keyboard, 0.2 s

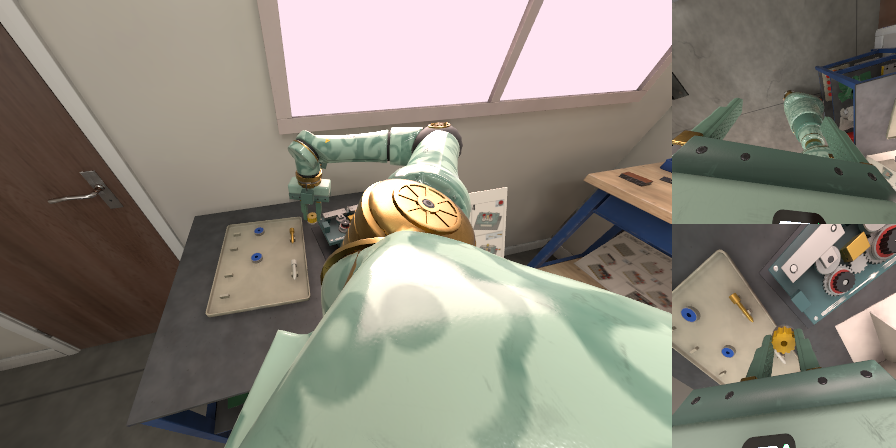R -72 444 524, -1 100 0, 99 1 -13, 29. L -495 168 -293, -1 100 0, 27 0 96, 110. Base. Head -74 42. Camera 592, 0 67 74, 100 0 0

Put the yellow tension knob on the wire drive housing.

R> d35 r3 w31 q4 x28
